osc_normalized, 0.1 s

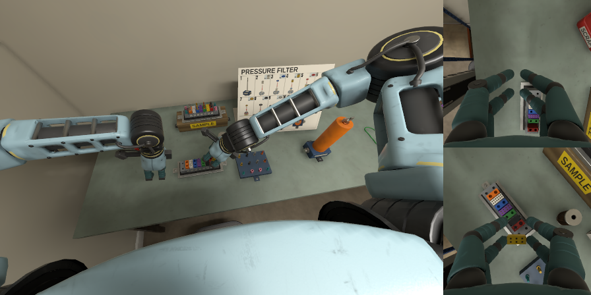R 399 -29 114, 30 35 -89, 77 -63 1, 28, tips 19 -22 131, 19 22 131, -19 24 131, -19 -24 131. L 359 166 141, 1 25 -97, 100 -3 0, 9, tips 19 12 131, 19 -12 131, -19 -13 131, -19 12 131. Base. Head -11 58. Camera 121 -13 617, 51 -10 -85, -19 -98 0

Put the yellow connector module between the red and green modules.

[0.015, 0.049, -0.003, 0.011, -0.002, 0.207, 0.50, 0.000, 0.000, 0.000, 0.000, 0.000, 0.000, 0.000, 0.000, 0.000, 0.000, 0.000, 0.000, 0.000, 0.000, 0.000, 0.000, 0.000, 0.000, 0.85, 0.000, 0.000, 0.000, 0.000, 0.000, 0.000, 0.000, 0.000, 0.000, 0.000, 0.000, 0.000, 0.000, 0.000, 0.000, 0.000, 0.000]
